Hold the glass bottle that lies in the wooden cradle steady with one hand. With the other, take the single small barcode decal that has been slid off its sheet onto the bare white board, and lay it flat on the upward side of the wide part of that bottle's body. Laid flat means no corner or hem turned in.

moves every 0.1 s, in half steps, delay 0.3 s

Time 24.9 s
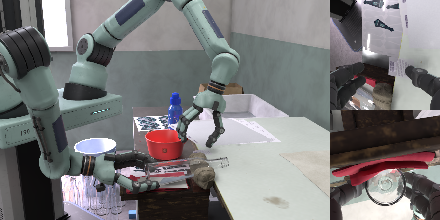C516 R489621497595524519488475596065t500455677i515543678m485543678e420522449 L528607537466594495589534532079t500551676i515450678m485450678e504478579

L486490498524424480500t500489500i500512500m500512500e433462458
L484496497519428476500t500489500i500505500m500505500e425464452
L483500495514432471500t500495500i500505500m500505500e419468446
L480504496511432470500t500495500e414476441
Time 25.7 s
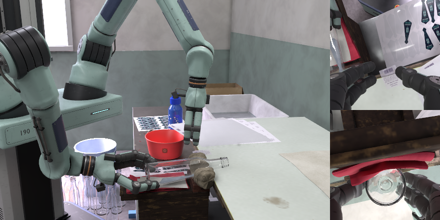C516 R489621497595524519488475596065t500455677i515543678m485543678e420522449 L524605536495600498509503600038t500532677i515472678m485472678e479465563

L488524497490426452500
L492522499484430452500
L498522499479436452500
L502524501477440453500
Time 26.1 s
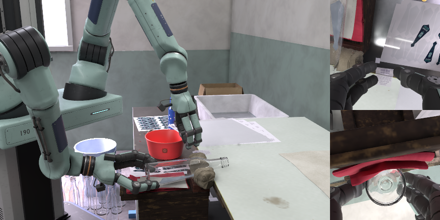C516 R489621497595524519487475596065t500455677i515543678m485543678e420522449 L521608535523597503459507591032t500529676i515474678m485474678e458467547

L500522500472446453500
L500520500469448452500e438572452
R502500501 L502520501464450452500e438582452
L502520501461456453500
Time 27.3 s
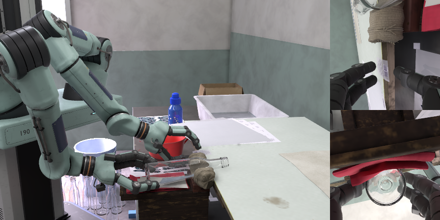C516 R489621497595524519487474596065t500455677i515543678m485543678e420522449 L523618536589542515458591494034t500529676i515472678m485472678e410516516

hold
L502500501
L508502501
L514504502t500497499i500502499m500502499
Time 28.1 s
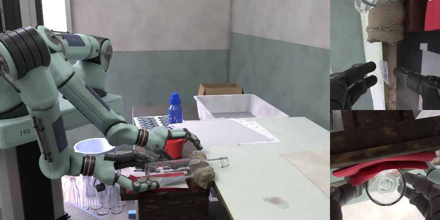C516 R489621497595524519487474596065t500455677i515543678m485543678e420522449 L526619536593534516466594494032t500528676i515473678m485473678e408525515

L502500501t500495500i500504500m500504500
Li500504500m500504500
Lt500496500i500504500m500504500
L500498500t500496500i500504500m500504500
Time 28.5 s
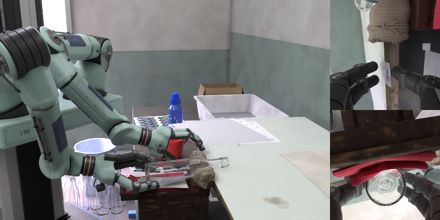C516 R489621497595524519487474596065t500455677i515543678m485543678e420522449 L528619536593534515466594494022t500523676i515478678m485478678e409526514

Li500504500m500504500
Lt500497499i500502499m500502499
Lt500499500i500501500m500501500
hold
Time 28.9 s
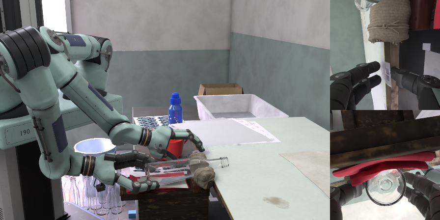C516 R489621497595524519487474596065t500455677i515543678m485543678e420522449 L528619536593534515466594494013t500518676i515482678m485482678e409525514

Lt500497499i500502500m500502500
L498500499t500498500i500502500m500502500
Lt500496500i500504500m500504500
L498498499t500497501i500504501m500504501
L497500501t500496500i500504500m500504500
L497500501t500496500i500505500m500505500
Lt500495500i500505500m500505500
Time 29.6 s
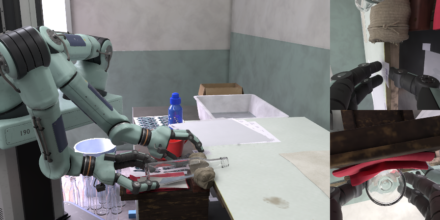C516 R489621497595524519487474596065t500455677i515543678m485543678e420522449 L528619536593534515466594494006t500514676i515485678m485485678e409525514

Li500505500m500505500
Lt500495500i500506500m500505500
L498500499t500495500i500506500m500506500
L498498499t500496498i500504498m500504498
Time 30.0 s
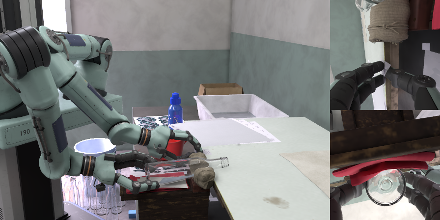C516 R489621497595524519487474596065t500455677i515543678m485543678e420522449 L527619536593534515466594494000t500510677i515490678m485490678e409525514

L500498500t500492497i500508497m500507497
L502498501t500489495i500510496m500509496
L500496500i500510496
L500494500
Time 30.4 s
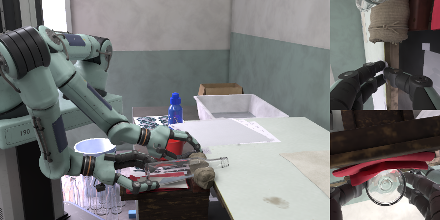C516 R489621497595524519487474596065t500455677i515543678m485543678e420522449 L527618536593534515466594494000t500508677i515492679m485493679e409525514

L500494500
L500492500
L500486500
L500484500
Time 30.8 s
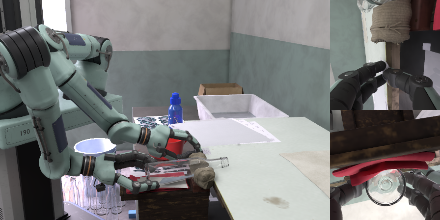C516 R489621497595524519487474596065t500455677i515543678m485543678e420522449 L527618536593534515466594494000t500507677i515493679m485493679e409524515

L500482500
L502482501
L502484501
L500488500
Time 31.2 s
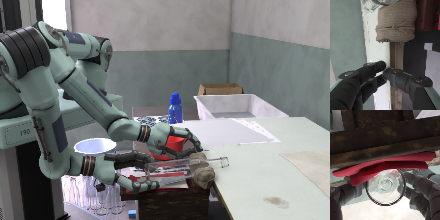C516 R489621497595524519487474596065t500455677i515543678m485543678e420522449 L527615536593534515466594494000t500507677i515493679m485493679e408522515

L500492500
hold
hold
hold
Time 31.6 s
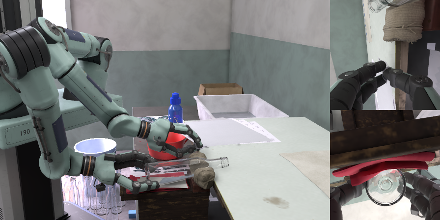C516 R489621497595524519487474596065t500455677i515543678m485543678e420522449 L527612536593534515466594494000t500507677i515493679m485493679e408518516

L495488496
L488472488
L475456476499500506500
L466450463499500513500
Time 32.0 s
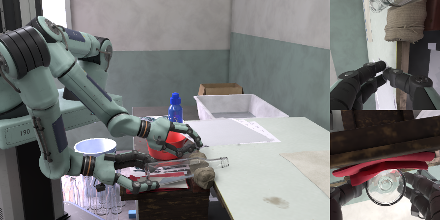C516 R489621497595524519487474596065t500455677i515543678m485543678e420522449 L527611536593534515466594494000t500507677i515493679m485493679e408518516

L458452451497502518500
L454462445497502523500
L452470440496502524500
L451476436496500524500
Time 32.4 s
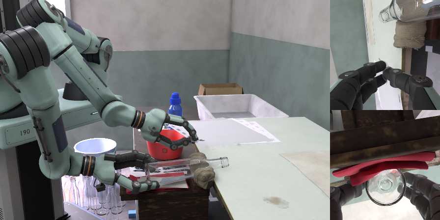C516 R489621497595524519487474596065t500455677i515543678m485543678e420522449 L521603530590540515460592494000t500507677i515493679m485493679e407505520

L453482432496500524500
L458488430498500521500
L465498429
L472506429498500504500
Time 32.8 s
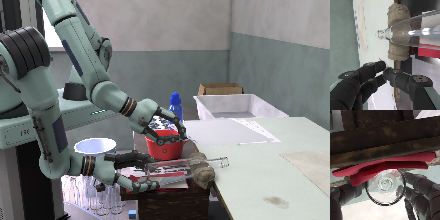C516 R489621497595524519487475596065t500455677i515543678m485543678e420522449 L510597517582555512445583492000t500507677i515493679m485493679e414483529

L481510442
L491510461
L495508481500502500500
hold
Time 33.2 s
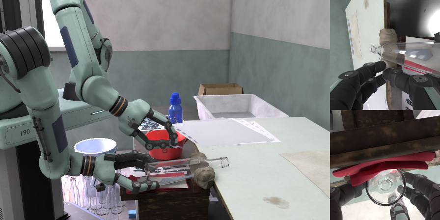C516 R489621497595524519488474596065t500455677i515543678m485543678e420522449 L503597502578561512439579491000t500507677i515493679m485493679e421478532

hold
L502498501
hold
hold
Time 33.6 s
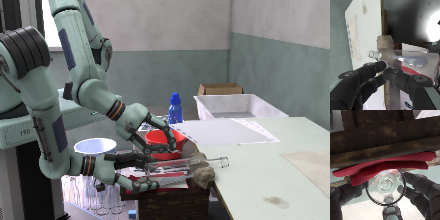C516 R489621497595524519487474596065t500455677i515543678m485543678e420522449 L502598498578561511439579491000t500507677i515493679m485493679e422480530

L498508499
L496516500
L494520499
L492518499
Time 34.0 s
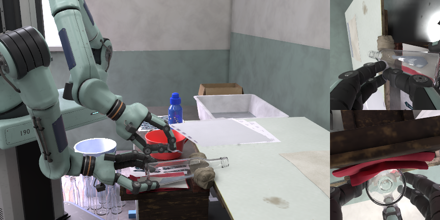C516 R489621497595524519487474596065t500455677i515543678m485543678e420522449 L502598498578561511439579491000t500507677i515493679m485493679e422480530

L492514499
L492512499
L490510498
L489508500e486508496
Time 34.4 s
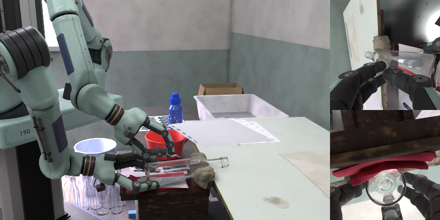C516 R489621497595524519487474596065t500455677i515543678m485543678e420522449 L501602498578561511439579491000t500507677i515493679m485493679e421483528

L496504500t500494497i500505497m500505497
L502500501t500497498i500503498m500504498
L506498501499500502500t500504499i500498499m500498499
L506496501498500504500t500501499i500500499m500501499
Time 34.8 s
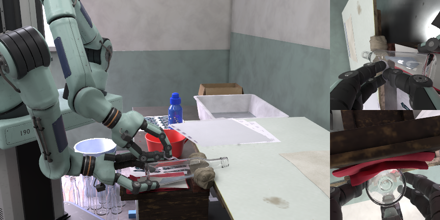C516 R489621497595524519487474596065t500455677i515543678m485543678e420522449 L499604498578561511439579491000t500507677i515493679m485493679e419485527

L506494502499500506500t500504500i500497500m500497500
L506496502499500508500
L506498501499500513500t500505500i500495500m500494500
L506496501498500514500t500507500i500493500m500492500
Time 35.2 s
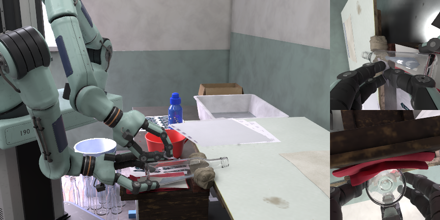C516 R489621497595524519487474596065t500455677i515543678m485543678e420522449 L500603498577563511438578491000t500509676i515492678m485493678e420484528

L508496501498500514500t500509500i500490500m500490500
L507496503498500514500t500510500i500490500m500490500
L508496501499500513500
L506496501498500510500
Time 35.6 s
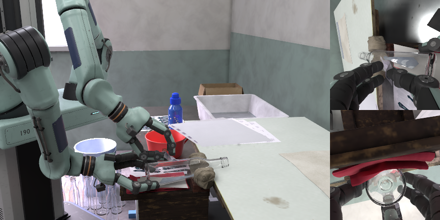C516 R489621497595524519487474596065t500455677i515543678m485543678e420522449 L501603498571569510431572490007t500516676i515486678m485486678e427479530

Lt500501500
hold
L500500500
hold
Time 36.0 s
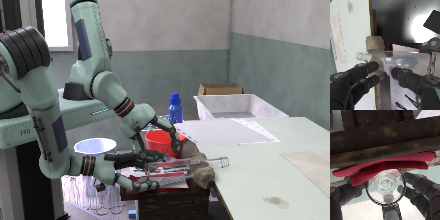C516 R489621497595524519487475596065t500455677i515543678m485543678e420522449 L502602498565575509426566489024t500524676i515478678m485478678e435475534

hold
L496500500
L489502500
L486502498499500502500
L486502498
L486502498500500504500
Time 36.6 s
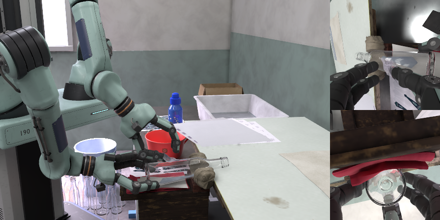C516 R489621497595524519487475596065t500455677i515543678m485543678e420522449 L502602499565575509426566489024t500524676i515478678m485477678e435475534

L483502499500500504500
L486500498499500506500
L485500500499500506500
L487500499499500508500
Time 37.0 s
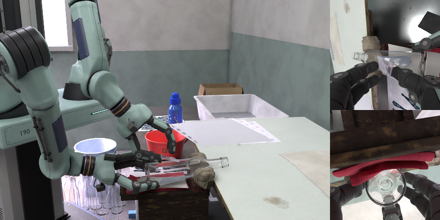C516 R489621497595524519487474596065t500455677i515543678m485543678e420522449 L498603498564577509424564489024t500524676i515478678m485477678e435474534

L487498499498500510500
L491494501498500510500
L493488501500500511500t500502500i500498500m500498500
L496480500500500511500t500505500i500494500m500495500
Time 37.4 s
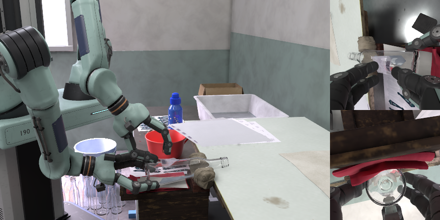C516 R489621497595524519487474596065t500455677i515543678m485543678e420522449 L495603498559580508421560489024t500524676i515478678m485477678e438472537

L501470503499500513500t500507500i500492500m500493500
L505460513497500516500t500506500m500494500
L510454522498498521500
L510462526498498521500
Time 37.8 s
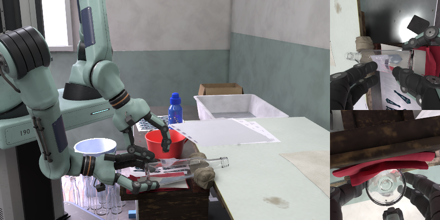C516 R489621497595524519487474596065t500455677i515543678m485543678e420522449 L494600498554584508417554489031t500527676i515474678m485474678e442469540

L509474524498500514500
Rm500497500 L505488513
L500496504e499496506
Le494500498
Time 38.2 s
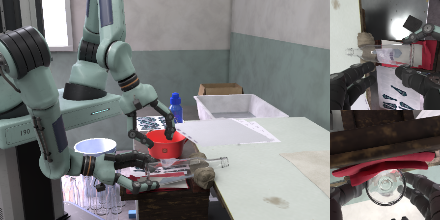C516 R489621497595524519487475596065t500455677i515543678m485543678e420522449 L495592502542591506410543487040t500532676i515470678m485470678e454461552

hold
hold
L501506487502502490500
L498512473502504479500
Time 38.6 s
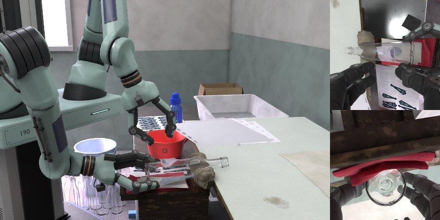C516 R489621497595524519487474596065t500455677i515543678m485543678e420522449 L495591503541591506410541487040t500532676i515470678m485470678e455459555

L496516463502506470500
L497516462502508464500
L499518462502510460500
L498520464501510461500e389562435
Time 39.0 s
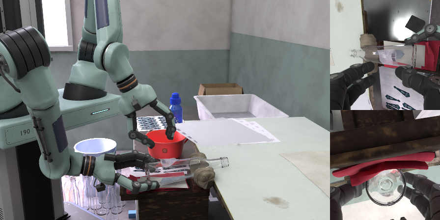C516 R489621497595524519487474596065t500455677i515543678m485543678e420522449 L496592500549587506414550489040t500532676i515470678m485470678e451461550

L498522469502508466500
L500522474502506470500
L500516485
L501506494501502494500
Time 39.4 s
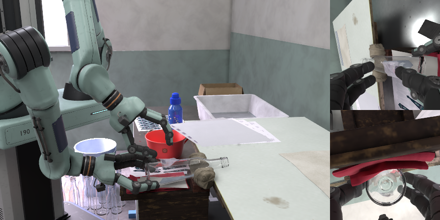C516 R489621497595524519487474596065t500455677i515543678m485543678e420522449 L496597491572569504431573496040t500532676i515470678m485470678e426475534

L500500500
hold
hold
L498498504t500503500i500496500m500496500
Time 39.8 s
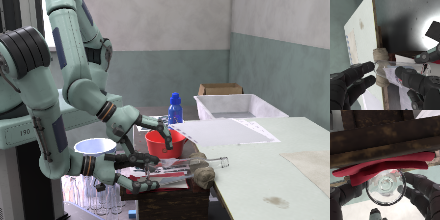C516 R489621497595524519487474596065t500455677i515543678m485543678e420522449 L496598489578563503437578497040t500532676i515470678m485470678e420480530

L498496506t500507500i500493500m500493500
L498494506t500510500i500490500m500490500
L498494506t500511500i500489500m500489500
L498494506t500509500i500491500m500491500
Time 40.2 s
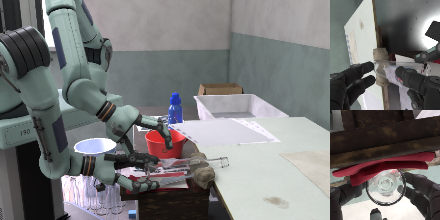C516 R489621497595524519487474596065t500455677i515543678m485543678e420522449 L496598490578563503437578498046t500535677i515466678m485466678e420480531

L498494506t500505500
L497494507
L497494507
L498494506
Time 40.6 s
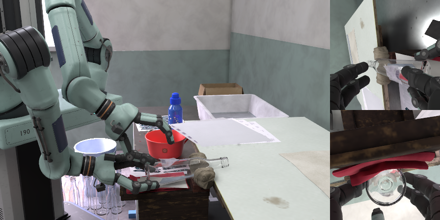C516 R489621497595524519487474596065t500455677i515543678m485543678e420522449 L495597491578563503437578498067t500546677i515456678m485456678e420479531

L498496504
L498496504
L499498502
hold
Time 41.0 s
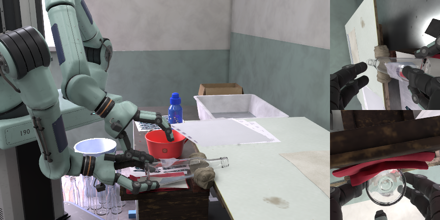C516 R489621497595524519487475596065t500455677i515543678m485543678e420522449 L495596492578563503437578498069t500547676i515455678m485455678e419477533

hold
L504496500495490507500
L508492501489480515500
L515494506481464524500
L518498514473452532500
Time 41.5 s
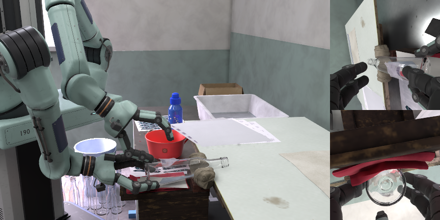C516 R489621497595524519487474596065t500455677i515543678m485543678e420522449 L495596492578563503437578498069t500547676i515455678m485455678e419477533

L517502516469444537500
L515506515467444540500
L513510516467444540500e598478540
L513510516470446539500
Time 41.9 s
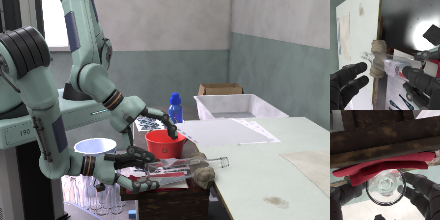C516 R489621497595524519487474596065t500455677i515543678m485543678e420522449 L497595494562578512429562467070t500547676i515455678m485455678e438470538

L510512513472450534500
L512512514476454531500e591494546
L508516512477460529500e596500550
L509520510480466526500e592506548
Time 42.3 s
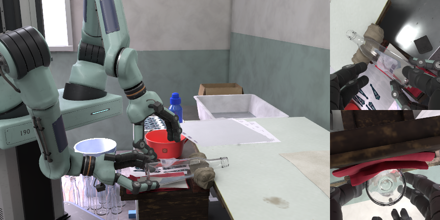C516 R489621497595524519487475596065t500455677i515543678m485543678e420522449 L499597497536592512435534432070t500547676i515455678m485454678e453467545

L508520508485474520500e571510537
L503512503492486509500e537508520
Le512502507
hold
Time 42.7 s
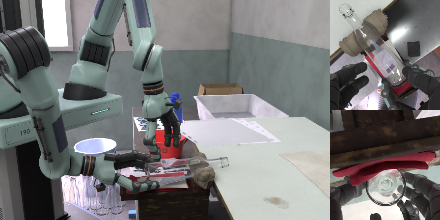C516 R489621497595524519487475596065t500455677i515543678m485543678e420522449 L500600499514599504455510411070t500547676i515455678m485454678e471467554

hold
L503510499
L505518498
L504520495e518518494
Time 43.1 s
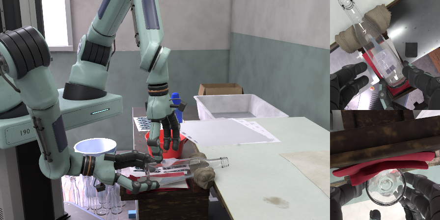C516 R489621497595524519487475596065t500455677i515543678m485543678e420522449 L500602499510600501460505408070t500547676i515455678m485454678e476467557

L501516492e519516497
L499512491e514514497
L498506490e510510498
L498502490e509508499
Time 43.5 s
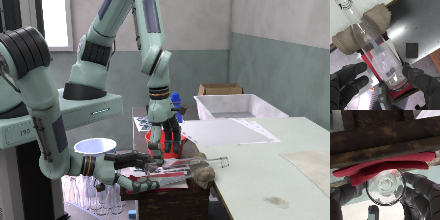C516 R489621497595524519487475596065t500455677i515543678m485543678e420522449 L501605499510600501460505409070t500547676i515455678m485454678e478470555

L497502492e509508499
L495502491e509508499
L497502492e509506499
L499502493e511508500
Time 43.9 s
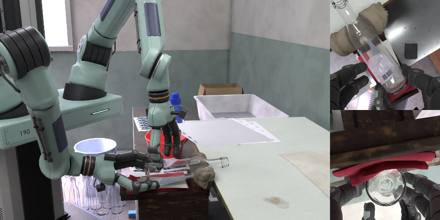C516 R489621497595524519487475596065t500455677i515543678m485543678e420522449 L501607497510600501460505409070t500547676i515455678m485454678e480472555

L498504495e511508500
Le510506502
L499500497
L501500498
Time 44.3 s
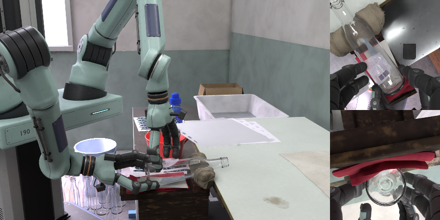C516 R489621497595524519487475596065t500455677i515543678m485543678e420522449 L500607495510600501460505409070t500547676i515454678m485454678e482473555

Li500501500
Li500502500
hold
hold
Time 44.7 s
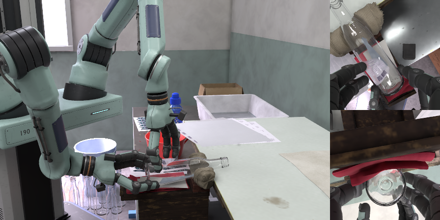C516 R489621497595524519487474596065t500455677i515543678m485543678e420522449 L500607495510599501460505409070t500547676i515453678m485454678e483474555

hold
Li500500499
hold
L500500500
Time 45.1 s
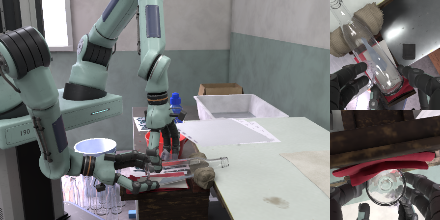C516 R489621497595524519487474596065t500455677i515543678m485543678e420522449 L500607495510600501460505409070t500547676i515455678m485454678e483474555

hold
Li500500501
hold
hold
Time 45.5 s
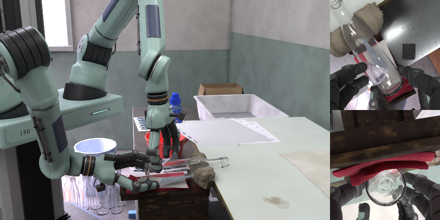C516 R489621497595524519487474596065t500455677i515543678m485543678e420522449 L500607495510600501460505409070t500547676i515455678m485454678e483474555

hold
hold
hold
L499498502e510502507
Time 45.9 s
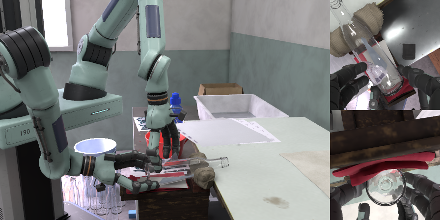C516 R489621497595524519487474596065t500455677i515543678m485543678e420522449 L500607495510600501460505409070t500547676i515454678m485454678e483474555

L499496502e515502511
L500492504e512500512
L499490506e510498513
L499488508e511496516
L499488508e511496516
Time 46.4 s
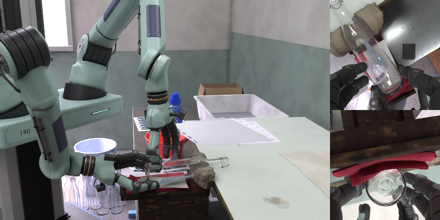C516 R489621497595524519487475596065t500455677i515543678m485543678e420522449 L500607495510599501460505409070t500547676i515455678m485454678e485475556

L499486508e510496517
L501486507e508496517
L500488504
L500492504
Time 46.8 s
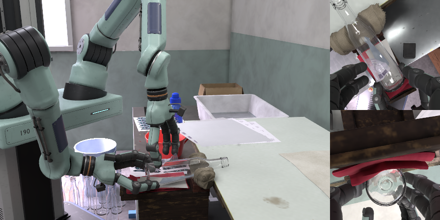C516 R489621497595524519487475596065t500455677i515543678m485543678e420522449 L500604496510599501460505409070t500547676i515455678m485454678e487474559

hold
hold
hold
L502494501492496503500t500497500i500504500m500504500
